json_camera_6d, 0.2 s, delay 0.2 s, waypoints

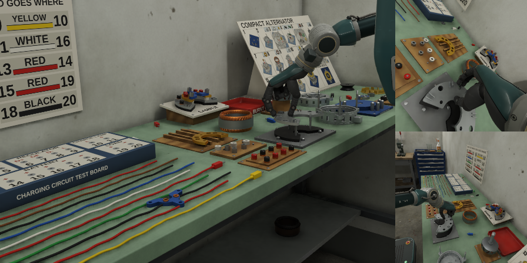R 234 -55 1309, 4 96 29, -93 -7 37, 31, tips 13 24 124, 24 68 125, 7 72 125, -10 42 56, -22 41 51. Base. Camera 368, -4 -96 -27
{"arm": {"position": [0.234, -0.055, 1.309], "rotation": [-0.371, 0.282, -0.885, -0.928, -0.069, 0.367], "gripper": 0.031, "thumb": [0.013, 0.024, 0.124], "index": [0.024, 0.068, 0.125], "middle": [0.007, 0.072, 0.125], "ring": [-0.010, 0.042, 0.056], "little": [-0.022, 0.041, 0.051]}, "base": [0.000, 0.000, 0.000]}

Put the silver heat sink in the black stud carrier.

{"arm": {"position": [0.234, -0.044, 1.312], "rotation": [-0.366, 0.286, -0.886, -0.930, -0.068, 0.362], "gripper": 0.016, "thumb": [0.019, 0.059, 0.110], "index": [0.022, 0.053, 0.120], "middle": [0.006, 0.054, 0.118], "ring": [-0.010, 0.043, 0.056], "little": [-0.021, 0.041, 0.051]}, "base": [0.000, 0.001, 0.001]}
